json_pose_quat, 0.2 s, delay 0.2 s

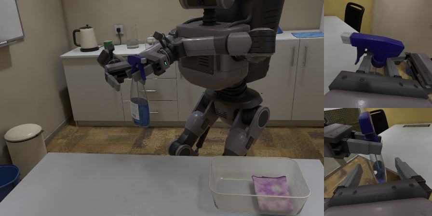R 567 110 209, 5 96 -28, 100 -5 0, 94. L 576 156 251, 95 -9 -31, -10 -100 0, 37. Camera 1066 1029 532, -52 -76 -38, -81 59 -7
{"right": {"position": [0.567, 0.110, 0.209], "rotation": [0.412, -0.580, -0.553, -0.434], "gripper": 0.094}, "left": {"position": [0.576, 0.156, 0.251], "rotation": [0.030, 0.808, -0.037, 0.588], "gripper": 0.037}}

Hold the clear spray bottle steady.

{"right": {"position": [0.568, 0.150, 0.151], "rotation": [0.401, -0.586, -0.558, -0.430], "gripper": 0.082}, "left": {"position": [0.575, 0.156, 0.252], "rotation": [0.030, 0.807, -0.037, 0.589], "gripper": 0.026}}
